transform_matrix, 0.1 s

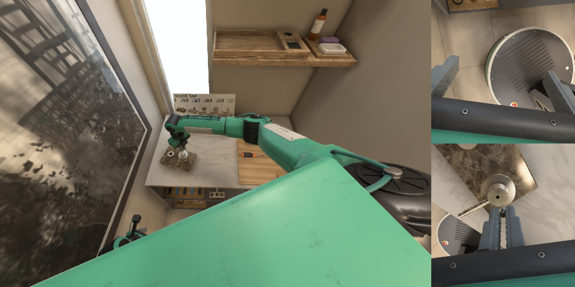R 637 -39 898, -1 -1 -100, 46 -89 0, 8. L 279 200 830, 18 -35 -92, -66 -74 15, 110. Base. Head -23 54. Camera 121 -28 1622, 53 -22 -81, -39 -92 0
right matrix: 0.887 0.461 -0.005 0.637 0.461 -0.887 -0.008 -0.039 -0.008 0.005 -1.000 0.898; gripper: 0.008
left matrix: 0.728 -0.661 0.182 0.279 -0.580 -0.736 -0.350 0.200 0.365 0.149 -0.919 0.830; gripper: 0.110
base: 0.000 0.000 0.000
head: -0.396 0.950

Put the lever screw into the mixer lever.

right matrix: 0.822 0.570 0.005 0.643 0.570 -0.822 -0.008 -0.030 -0.001 0.009 -1.000 0.885; gripper: 0.000
left matrix: 0.728 -0.661 0.182 0.279 -0.580 -0.736 -0.349 0.200 0.365 0.148 -0.919 0.829
head: -0.394 0.949
